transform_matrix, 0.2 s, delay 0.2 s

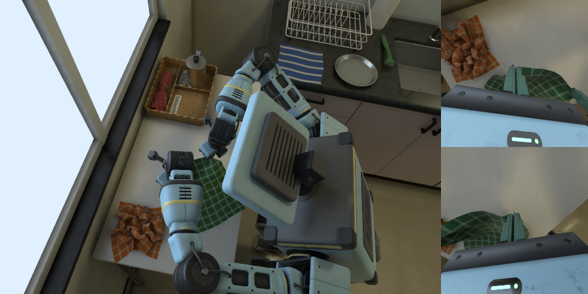R 434 -154 119, 14 -9 -99, -63 -78 -2, 2. L 554 -5 153, 25 -12 -96, -48 -87 -1, 2. Base. Camera 368 420 1183, 3 -50 -87, -98 -19 7
right matrix: 0.767 -0.625 0.144 0.434 -0.620 -0.780 -0.087 -0.154 0.166 -0.023 -0.986 0.119; gripper: 0.002
left matrix: 0.839 -0.484 0.247 0.554 -0.469 -0.875 -0.122 -0.005 0.275 -0.014 -0.961 0.153; gripper: 0.002
base: 0.000 0.000 0.000

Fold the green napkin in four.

right matrix: 0.851 -0.445 0.278 0.469 -0.426 -0.896 -0.130 -0.182 0.307 -0.008 -0.952 0.161; gripper: 0.003
left matrix: 0.860 -0.342 0.379 0.557 -0.319 -0.940 -0.123 -0.010 0.398 -0.015 -0.917 0.187; gripper: 0.001
